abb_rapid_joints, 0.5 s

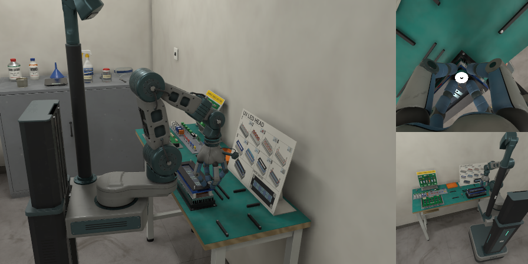R joints 5 -20 -19 146 0 52 -171, 419 35 101, 1 0 -100, -100 -9 -1, 31, tips 0 -25 158, 25 0 157, 0 25 157, -25 0 158. Torso joints 537. Base. Camera 92 -1200 792, 20 91 -36, 98 -20 3
MoveAbsJ [5.1,-19.9,-18.7,146.2,0.3,52.2,-170.7], vmax, fine, tool0;
g_MoveTo 31.2;
Set_thumb [0.0,-25.2,157.5];
Set_index [25.4,0.0,157.1];
Set_middle [0.0,25.0,157.3];
Set_ring [-25.4,0.0,157.7];
Set_torso [536.6];
Set_base [0.0,0.0,0.0];

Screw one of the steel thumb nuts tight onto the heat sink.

MoveAbsJ [6.2,-21.9,-18.2,146.1,0.3,51.8,-169.1], vmax, fine, tool0;
g_MoveTo 22.7;
Set_thumb [0.0,-20.2,157.5];
Set_index [21.4,0.0,157.1];
Set_middle [0.0,20.5,157.3];
Set_ring [-20.4,0.0,157.7];
Set_base [0.1,0.0,0.0];
